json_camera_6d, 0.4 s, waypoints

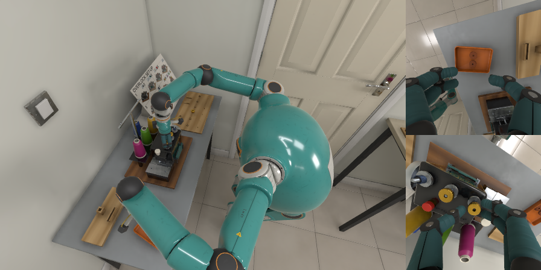R -169 28 938, -5 66 75, 28 73 -62, 27, tips 0 -23 146, 12 22 146, -12 22 146. L -205 303 720, -5 66 75, -87 -40 30, 50, tips 0 34 131, 12 -33 132, -12 -33 132. Base. Camera 918, 4 -66 -75
{"right": {"position": [-0.169, 0.028, 0.938], "rotation": [0.958, -0.183, 0.220, 0.283, 0.731, -0.621], "gripper": 0.027, "thumb": [0.000, -0.023, 0.146], "index": [0.012, 0.022, 0.146], "middle": [-0.012, 0.022, 0.146]}, "left": {"position": [-0.205, 0.303, 0.720], "rotation": [-0.499, 0.631, -0.594, -0.866, -0.400, 0.302], "gripper": 0.050, "thumb": [0.000, 0.034, 0.131], "index": [0.012, -0.033, 0.132], "middle": [-0.012, -0.033, 0.132]}, "base": [0.000, 0.000, 0.000]}

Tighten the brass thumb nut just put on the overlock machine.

{"right": {"position": [-0.171, 0.029, 0.937], "rotation": [0.387, -0.684, 0.618, 0.921, 0.319, -0.224], "gripper": 0.027, "thumb": [0.000, -0.023, 0.146], "index": [0.012, 0.021, 0.146], "middle": [-0.012, 0.022, 0.146]}, "left": {"position": [-0.204, 0.302, 0.720], "rotation": [-0.494, 0.632, -0.597, -0.868, -0.396, 0.299], "gripper": 0.049, "thumb": [0.000, 0.034, 0.131], "index": [0.012, -0.033, 0.131], "middle": [-0.012, -0.032, 0.131]}, "base": [0.000, 0.000, 0.000]}
